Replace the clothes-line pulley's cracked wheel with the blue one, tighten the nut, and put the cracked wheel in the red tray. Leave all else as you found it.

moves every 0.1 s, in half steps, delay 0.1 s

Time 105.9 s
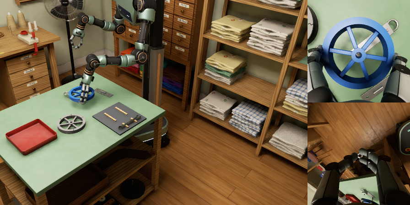C534 R357737791466593484592536514002t500489645i512509647m488508646e439712841 L397754647464593491472499596126t500586639i512415640m488413638e487707691

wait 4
L501500502
L501504502498498501500t500488506i500511505
L503508500
L503510500
L503510500
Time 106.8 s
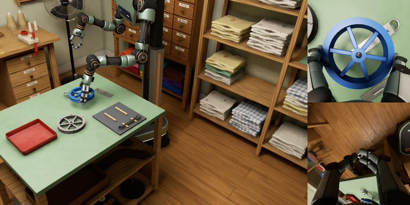C534 R357737791466593484592536514002t500489645i512509647m488508646e439712841 L397755647464593490471499596126t500586638i512415640m488414639e487707691

L501508502
L501508502
L501510502
L502510503
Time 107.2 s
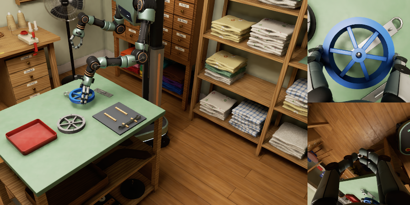C534 R357737791466593484592536514002t500489645i512509647m488508646e439712841 L397758647464593490471499596126t500586638i512415640m488414639e487707692

L502508503
L501508502
L503510500
L503510500
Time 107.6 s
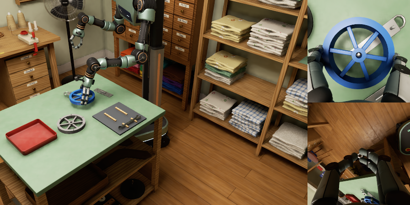C534 R357737791466593484592536514002t500489645i512509647m488508646e439712841 L397760647464593490471499596126t500586638i512415640m488414639e487708692

L501510502
L501508502
L501508502
L503510500
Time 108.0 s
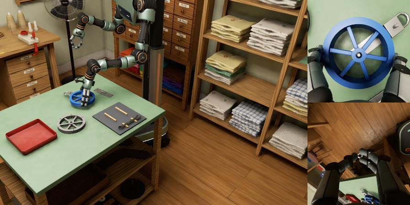C534 R357737791466593484592536514002t500489645i512509647m488508646e439712841 L397763647464593490471499596126t500586638i512415640m488414639e487708693

L503510500
L501508502
L501508502
L500508500
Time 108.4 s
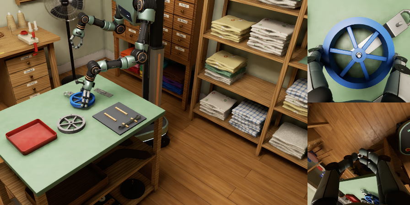C534 R357737791466593484592536514002t500489645i512509647m488508646e439712841 L397765647464593490471499596126t500586638i512415640m488414639e487708693

L502508499
L503506500
hold
L501498502
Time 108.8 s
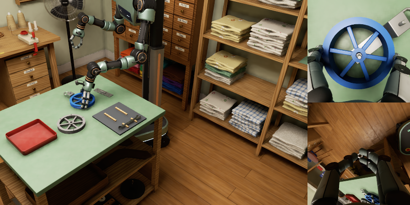C534 R357737791466593484592536514002t500489645i512509647m488508646e439712841 L397767647464593490471499596126t500587638i512415640m488414639e486708693

hold
hold
L503498500
hold
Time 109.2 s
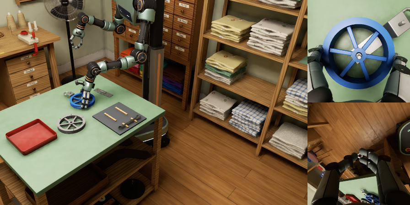C534 R357737791466593484592536514002t500489645i512509647m488508646e438712841 L397767647464593490471499596126t500587638i512415640m488414639e486708693

hold
Lt500492504i500506503m500506503
Lt500499501i500501501m500501501
Lt500501499i500499499m500499499
Lt500502498i500498498m500498498
Lt500503497i500496497m500497497
Lt500506495i500492495m500493496
Lt500508493i500491494m500491495
Li500493496m500494497
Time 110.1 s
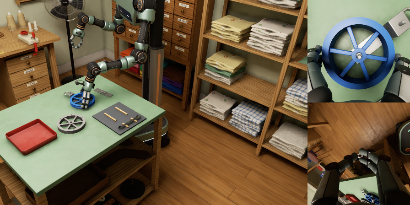C534 R357737791466593484592536514002t500489645i512509647m488508646e439712841 L397767647464593490471499596126t500591635i512411637m488409636e486708693

Lt500504497i500496497m500497498
Li500498499
L503496500
L503488500
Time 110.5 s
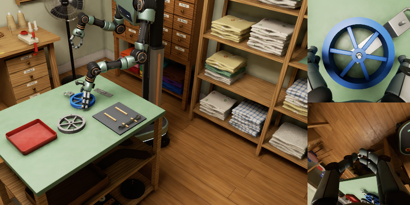C534 R357737791466593484592536514002t500489645i512509647m488508646e439712841 L397767647464593490471499596126t500598629i512404632m488403632e486708693

L501474502
L501454502
L501440502
L501432502
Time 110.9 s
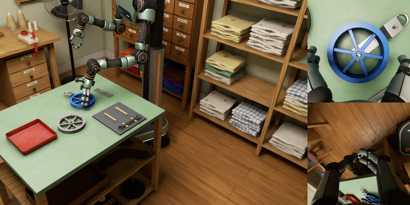C534 R357737791466593484592536514002t500489645i512509647m488508646e439712841 L397760647464593490471499596126t500598629i512403632m488403632e487708693

L501444502
L500466500
hold
L501498502
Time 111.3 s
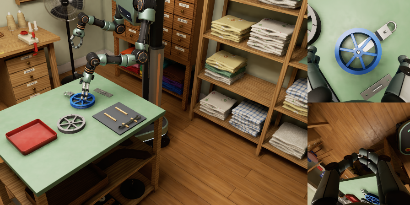C534 R357737791466593484592536514002t500489645i512509647m488508646e439712841 L397751647464593490471499596126t500598629i512403632m488403632e487707690

hold
hold
Lt500495505i500505504m500505504
Lt500487510i500513509m500513509
Lt500481514i500519513m500519513
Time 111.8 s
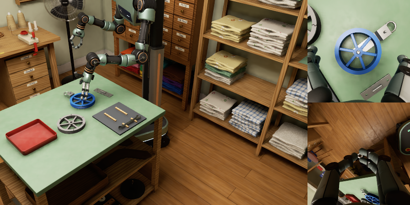C534 R357737791466593484592536514002t500489645i512509647m488508646e438712841 L397751647464593490471499596126t500595632i512405634m488405634e487707690

Lt500482512i500518511m500518511
hold
hold
Li500503501m500503501
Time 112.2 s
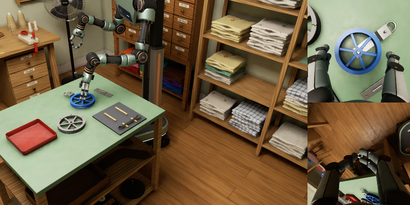C534 R357737791466593484592536514002t500489645i512509647m488508646e439712841 L397751647464593490471499596126t500576645i512424646m488424646e487707690

hold
L502498503500504500500t500493499i500508500m500508500
L506496505495516496500t500488499i500512500m500512500
L511496509488534494500i500512500m500512500
L515494517483552490500t500491500i500511500m500511500
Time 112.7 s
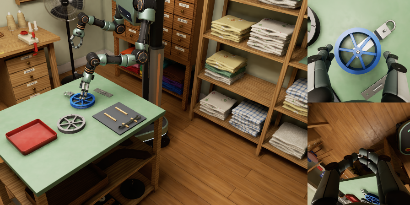C534 R357737791466593484592536514002t500489645i512509647m488508646e439712841 L397751647464593490475501597118t500568646i512433647m488433647e487707690

L518494522479566488500t500493500i500511500m500512500
L520492525475578486500t500494500i500511500m500512500
L523492525474582484500t500494500i500511500m500511500
L525492524474588484500t500493500i500511497m500512496
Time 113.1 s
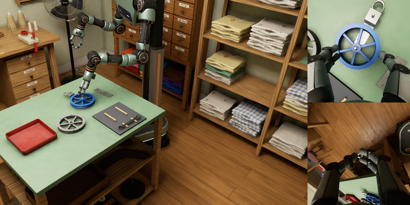C534 R357737791466593484592536514002t500489645i512509647m488508646e439712841 L400750651468594492519515597094t500558646i512447647m488448647e489708692

L525494524477588485500t500492500i500511493m500512492
L523496525477590485500t500491500i500512487m500513486
L523496525478588486500t500491497i500512486m500511487
L523496525479586485500t500491494i500511491m500510492
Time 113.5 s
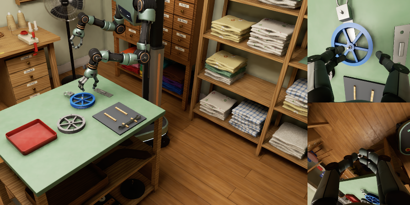C534 R357737791466593484592536514002t500489645i512509647m488508646e438712841 L405749656474596493574525562069t500549646i512462640m488464639e491709695

L523498525482588486500t500491491i500511496m500510497
L523498525482590486500t500488487i500510499
L524500527483590487500t500489489i500506499
L524500527485592486500t500492494i500505500m500505500
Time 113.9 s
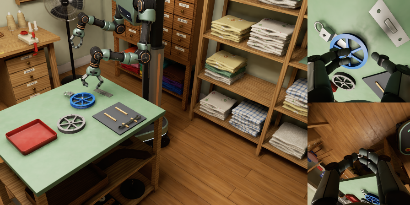C534 R357737791466593484592536514002t500489645i512509647m488508646e438712841 L410749661480598494598520503043t500536636i512476631m488476631e492710698

L523500525488590487500t500494498m500504500
L523502525489590488500t500495500
L523504525489590488500t500495500
L523504525489590488500t500496499i500501499
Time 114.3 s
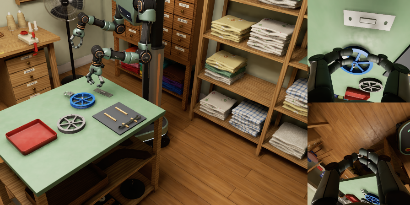C534 R357737791466593484592536514002t500489645i512509647m488508646e438712841 L415750667486599496580509441029t500527630i512480631m488480631e493711702

L523504525492592489500t500495498i500503498m500502498
L523506525495590489500t500498500i500501500m500501500
L525506524495590489500t500497499i500503499m500503499
L523506525497590490500t500499501i500499501m500499501
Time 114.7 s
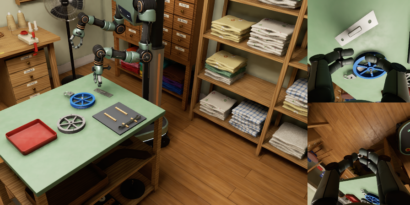C534 R357737791466593484592536514002t500489645i512509647m488508646e438712841 L420751672492600498528500404023t500522629i512482630m488482630e494712706

L523508525497588490500
L521508522499582491500
L518506519500568493500
L515502514501550494500
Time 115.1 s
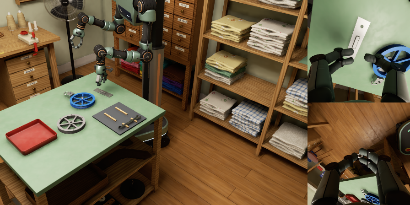C534 R357737791466593484592536514002t500489645i512509647m488508646e438712841 L424753677498600499468498405022t500521629i512481631m488481631e495713711

L509500509500532497500
L505500504500516500500
hold
hold
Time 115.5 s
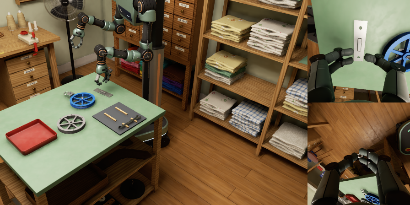C534 R357737791466593484592536514002t500489645i512509647m488508646e438712841 L426754679500600499444500417022t500521629i512481631m488481631e496713713

L500498500500500500500
hold
hold
hold
L500516500
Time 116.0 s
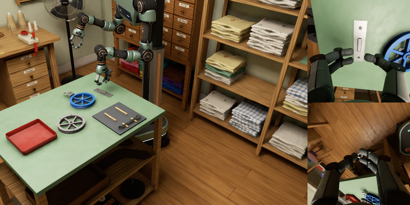C534 R357737791466593484592536514002t500489645i512509647m488508646e438712841 L426754679500600499444500417022t500521629i512481631m488481631e495713713

L499534498
L500546500
L502546499
L503548500
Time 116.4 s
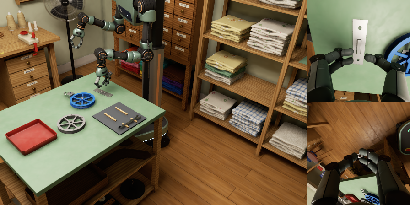C534 R357737791466593484592536514002t500489645i512509647m488508646e438712841 L425760678500600500444500417022t500521629i512481631m488481631e496713714

L503546500
L501536502
L501522502
L501510502
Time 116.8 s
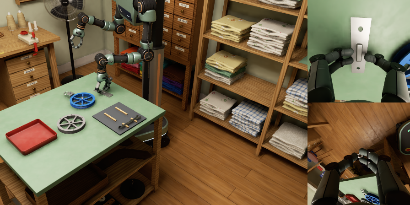C534 R357737791466593484592536514002t500489645i512509647m488508646e438712841 L426769678500600500444500417022t500521629i512481631m488481631e496713715

hold
L502498499
hold
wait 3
L502498499
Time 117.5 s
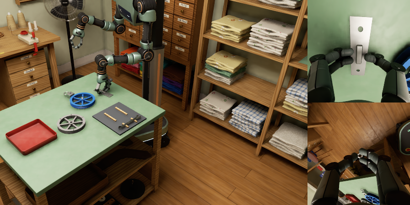C534 R357737791466593484592536514002t500489645i512509647m488508646e438712841 L425770678500600499444500417022t500521629i512481631m488481631e496713715

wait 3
L503500500
L503502500
L503504500
L501504502
L501504502
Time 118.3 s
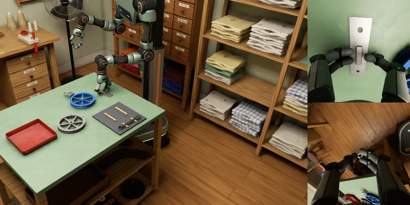C534 R357737791466593484592536514002t500489645i512509647m488508646e438712841 L426771678500600499444500417022t500521629i512481631m488481631e497713714

L501498502
Lt500499500
hold
hold
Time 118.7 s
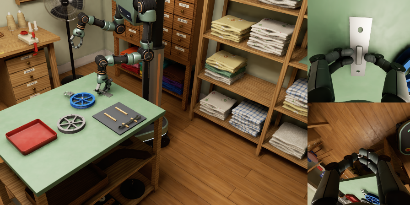C534 R357737791466593484592536514002t500489645i512509647m488508646e438712841 L426771678500600500444500417022t500520629i512481631m488481631e497713715

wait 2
Lt500495500i500505500m500505500
hold
Li500505500m500505500
Lt500497500i500505500m500505500
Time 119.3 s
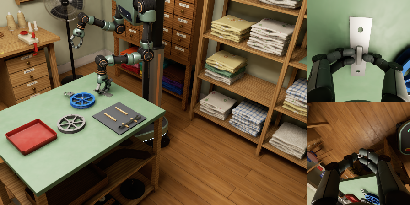C534 R357737791466593484592536514002t500489645i512509647m488508646e438712841 L426771678500600500444500417014t500516629i512485631m488485631e497713715

Lt500502500i500505500m500505500
L503500500t500502500i500501500m500501500
Lt500498498i500502499m500502499
L502502499t500492495i500504497m500504497
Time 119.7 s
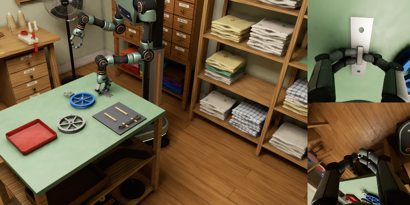C534 R357737791466593484592536514002t500489645i512509647m488508646e438712841 L426771678500600499444500417012t500517630i512488631m488488631e497713715

Lt500489494i500506496m500506496
hold
Li500507497m500507497
L501500502t500491496
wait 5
L503502500
hold
hold
L503498500
L503496500
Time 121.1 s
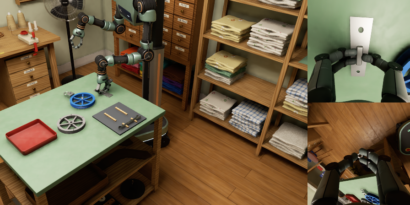C534 R357737791466593484592536514002t500489645i512509647m488508646e438712841 L426771678500600500444500417009t500514629i512488630m488488630e497713714

L500492500
L500488500
L501482502
L503478500
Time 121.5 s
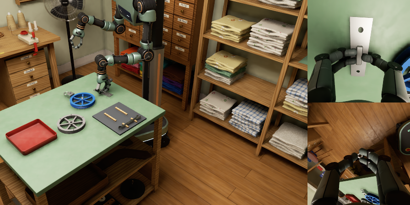C534 R357737791466593484592536514002t500489645i512509647m488508646e438712841 L426770678500600500444500417009t500514629i512488630m488488630e497713714

L503476500
L500470500
L501456502
L497442500
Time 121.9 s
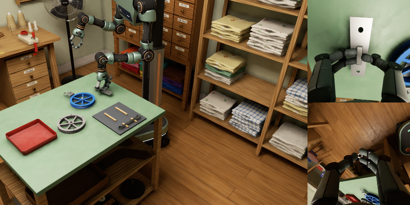C534 R357737791466593484592536514002t500489645i512509647m488508646e438712841 L426765678500600499444500417009t500514629i512488630m488488630e497713714

L483430490502498499500
L464428477
L430442457
L401468441
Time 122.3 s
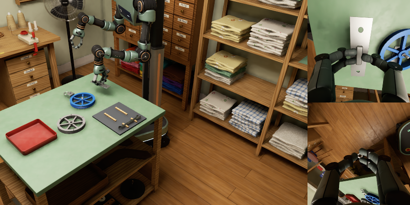C534 R357737791466593484592536514002t500489645i512509647m488508646e438712841 L421751675500600500444500417009t500514629i512488630m488488630e491713710

L384486431498498501500
L388498433
L395510437
L406520445
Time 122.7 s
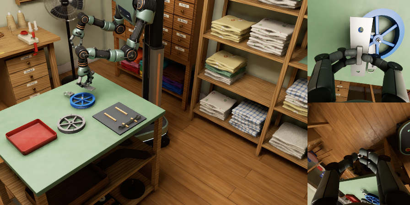C534 R356737791466593484592536514002t500489645i512509647m488508646e438712841 L397750661501600500445500416009t500514629i512488630m488488630e469705699

L438530466
L468536483
L493528497
hold
